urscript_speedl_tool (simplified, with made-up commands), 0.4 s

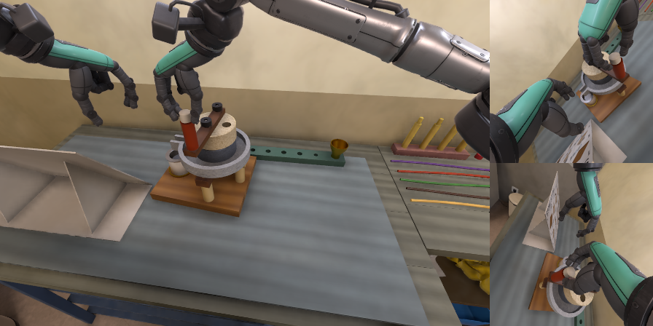R -115 215 366, 0 100 0, -89 0 46, 26, tips 15 26 125, 24 67 126, 6 67 126, -10 41 62, -21 40 56. L -260 216 388, 0 100 1, -48 1 -88, 60, tips 15 -9 125, 24 -84 126, 6 -84 125, -10 -41 66, -22 -39 59. Base. Head 8 38. Camera 539, -1 68 73, 100 1 0

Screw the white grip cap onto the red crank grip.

right: speedl(in_tool([0.000, 0.001, -0.014, 0.00, 0.00, 0.00]), a=5)
right: rq_move(201)
right: set_thumb([-0.001, 0.012, -0.003])
right: set_index([0.000, -0.010, -0.002])
right: set_middle([0.000, -0.011, -0.002])
right: set_ring([0.000, 0.000, 0.004])
right: set_little([-0.001, 0.001, 0.005])
left: speedl(in_tool([0.000, 0.000, 0.000, 0.00, 0.00, 0.00]), a=5)
left: rq_move(96)
left: set_thumb([0.000, 0.000, 0.000])
left: set_index([0.000, 0.000, 0.000])
left: set_middle([0.000, 0.000, 0.000])
left: set_ring([0.000, 0.000, 0.000])
left: set_little([0.000, 0.000, 0.000])
set_base([0.000, 0.000, 0.000])
set_head([0.00, 0.00])
